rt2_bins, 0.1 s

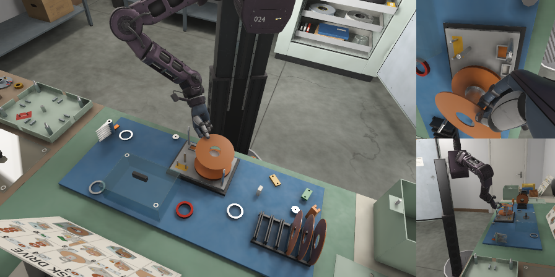R 351 -221 134, 94 33 -13, -12 -4 -99, 0, tips 12 35 104, 19 45 105, 4 44 104, -9 36 47, -19 35 43. Base. Camera 944 -337 799, -66 13 -74, 14 99 5

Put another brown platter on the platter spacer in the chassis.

0 129 127 124 128 128 128 255 128 128 128 128 128 128 128 128 128 128 128 128 128 128 128 128 128 128
